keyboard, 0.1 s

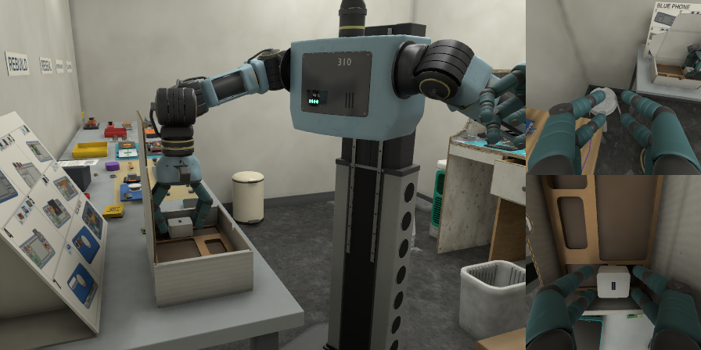R -161 286 726, -2 100 -1, -94 -2 -34, 51, tips 19 -34 131, 19 34 131, -19 34 131, -19 -34 131. L 312 71 509, -72 57 -39, -48 0 88, 20, tips 19 18 131, 19 -18 131, -19 -18 131, -19 18 131. Base. Camera 1166, 0 26 97, 100 0 0

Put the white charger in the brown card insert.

R> d1 r1 k1 j4 x1 thumb 0 3 0 index 0 -3 0 middle 0 -3 0 ring 0 3 0 L> x1
